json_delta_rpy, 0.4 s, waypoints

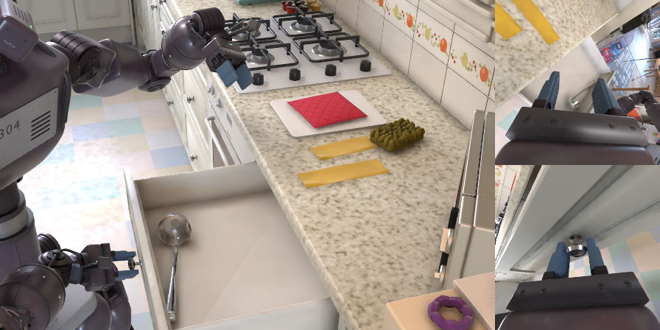R 386 54 47, 52 80 -30, 57 -59 -57, 32. L 464 425 377, 73 -40 -56, -13 -88 46, 56. Camera 1166 -782 1040, -41 73 -54, 87 49 0

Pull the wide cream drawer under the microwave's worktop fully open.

{"right": {"position": {"x": -9.7, "y": -8.1, "z": 0.0}, "rotation": {"roll": -0.1, "pitch": 0.0, "yaw": 0.7}, "grip": 0.00}, "left": {"position": {"x": -0.7, "y": 0.1, "z": 0.2}, "rotation": {"roll": -0.1, "pitch": -0.5, "yaw": 0.1}}}
